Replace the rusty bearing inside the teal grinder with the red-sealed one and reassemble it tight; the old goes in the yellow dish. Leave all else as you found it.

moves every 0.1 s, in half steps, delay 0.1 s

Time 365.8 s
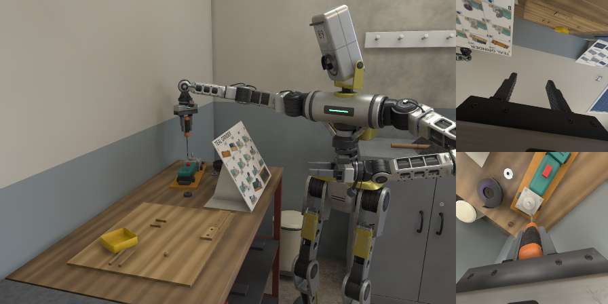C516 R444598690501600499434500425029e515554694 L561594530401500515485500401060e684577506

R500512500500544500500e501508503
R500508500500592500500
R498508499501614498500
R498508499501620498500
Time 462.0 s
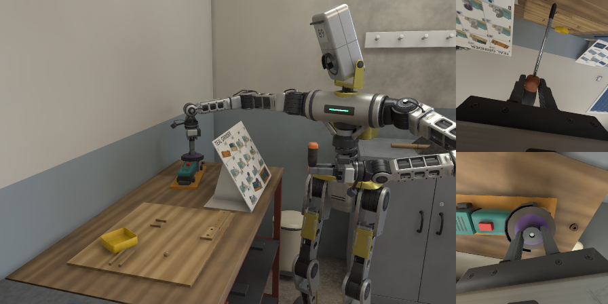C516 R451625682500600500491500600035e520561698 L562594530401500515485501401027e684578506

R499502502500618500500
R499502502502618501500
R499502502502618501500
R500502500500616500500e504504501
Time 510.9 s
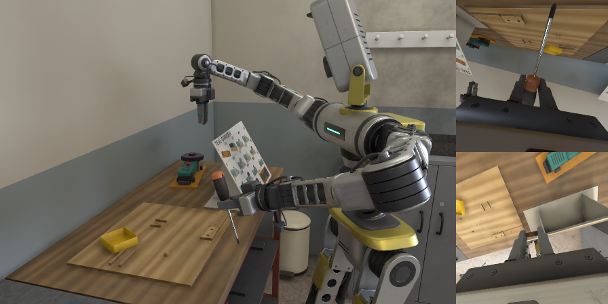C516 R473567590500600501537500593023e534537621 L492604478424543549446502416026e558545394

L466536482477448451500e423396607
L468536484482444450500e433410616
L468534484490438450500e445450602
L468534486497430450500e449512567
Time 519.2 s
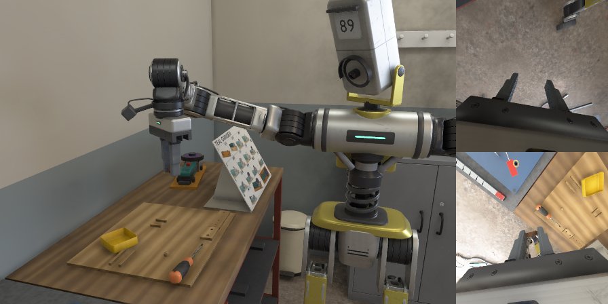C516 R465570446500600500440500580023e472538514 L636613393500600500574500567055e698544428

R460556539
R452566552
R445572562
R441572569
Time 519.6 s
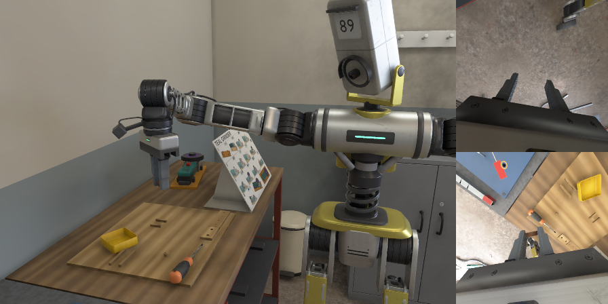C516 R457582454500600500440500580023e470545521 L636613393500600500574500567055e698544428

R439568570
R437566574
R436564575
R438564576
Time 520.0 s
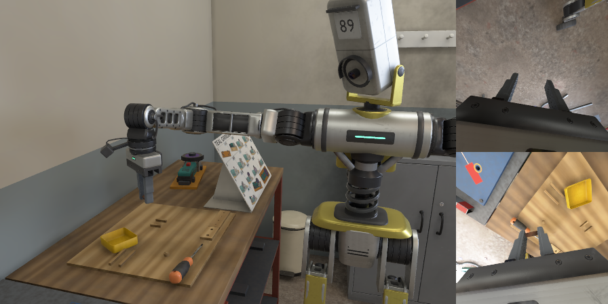C516 R443597470500600500440500580023e471555533 L636613393500600500574500567055e698544428

R439564575
R437564574
R436564575
R438564576e510520518
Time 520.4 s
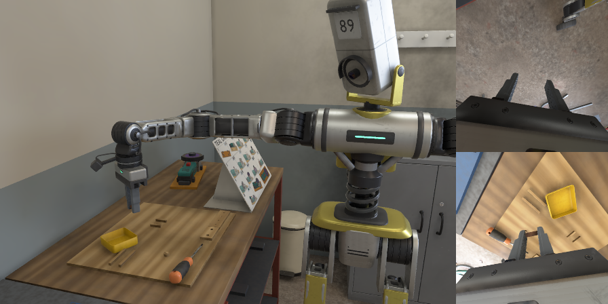C516 R428612488500600500440500580023e474561543 L636613393500600500574500567055e698544428

R440562573
R446556565
R453550557
R469542537
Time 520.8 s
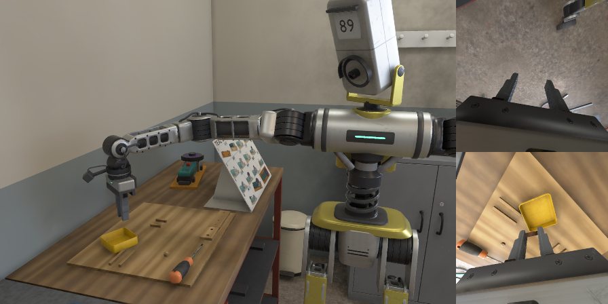C516 R417624501500600500440500580023e474563545 L636613393500600500574500567055e698544428

R483536518
R493520507
R498506503
R500500500
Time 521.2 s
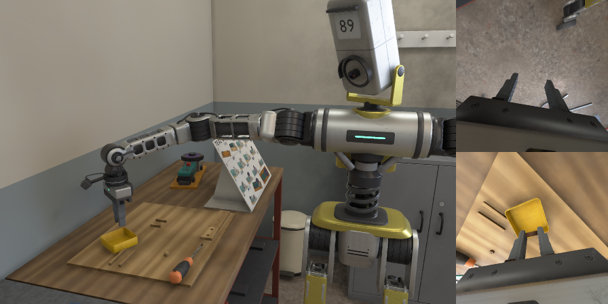C516 R413630505500600500440500580023e474562543 L636613393500600500574500567055e698544428

hold
R501502498
R503516492
R504532486
R504544486
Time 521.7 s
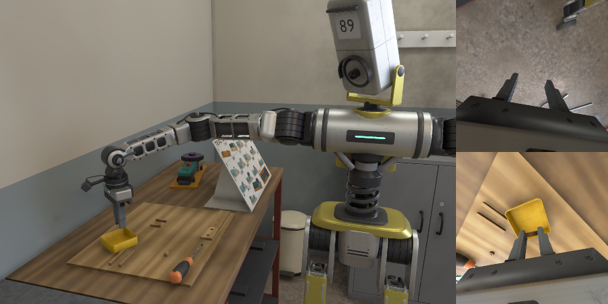C516 R414633504500600500440500580023e473562542 L636613393500600500574500567055e698544428

R503550492
R501544498
R500530500
R500516500
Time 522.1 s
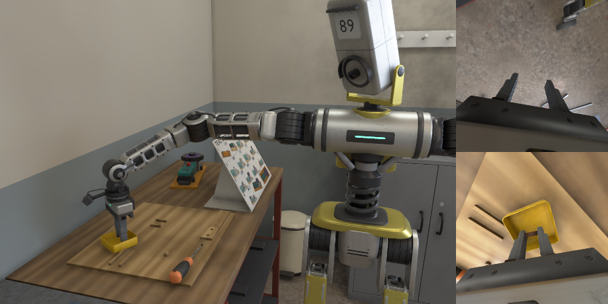C516 R414642503500600500440500580023e472561538 L636613393500600500574500567055e698544428

hold
hold
hold
R500502500500500500513
hold
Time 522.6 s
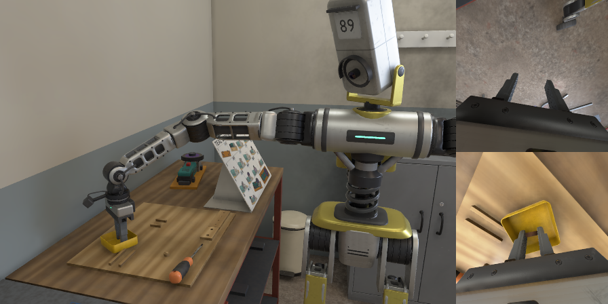C516 R414643503500600500440500580024e472560537 L636613393500600500574500567055e698544428

hold
hold
R500488500
R500468500
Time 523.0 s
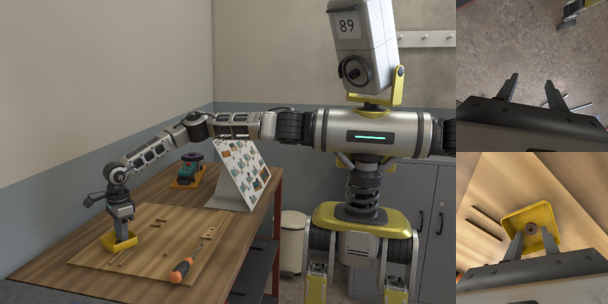C516 R414643503500600500440500580036e472561538 L636613393500600500574500567055e698544428

R506448499
R514430500e512506539
R529418503e518506550
R546412504e522514550
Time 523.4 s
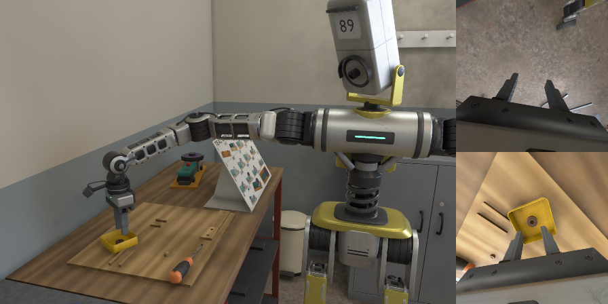C516 R416630503499600500440500580036e475562546 L636613393500600500574500567055e698543428

R552414505e522516546
R549422501
R541442503
R531458501
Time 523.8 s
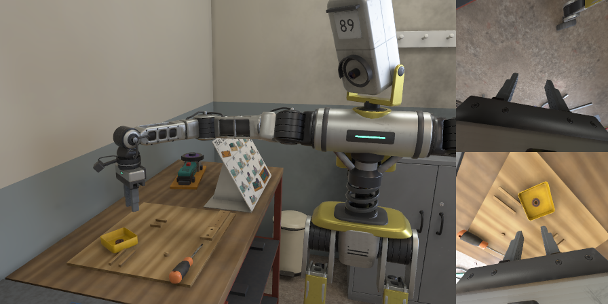C516 R427613504499600500440499580036e479565554 L636613393500600500574500567055e698544428

R519474500
hold
hold
hold
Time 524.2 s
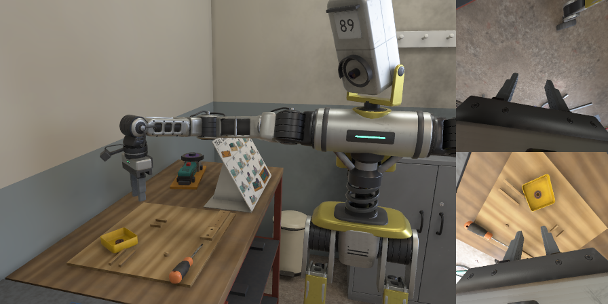C516 R430608504499600500440499580036e480565555 L636613393500600500574500567055e698544428

hold
hold
hold
hold
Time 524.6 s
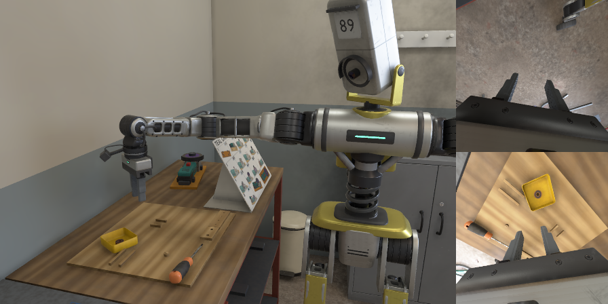C516 R430608504500600500440500580036e480565555 L636613393500600500574500567055e698544428

hold
hold
hold
hold
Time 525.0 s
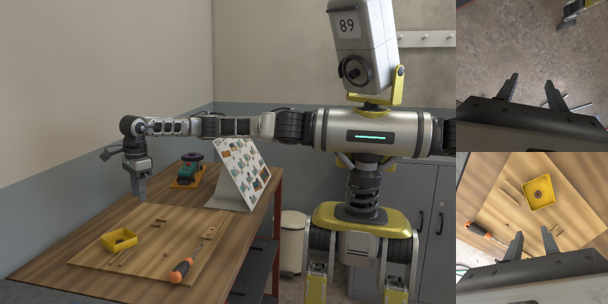C516 R430608504500600500440500580036e480565555 L636613393500600500574500567055e698544428

done
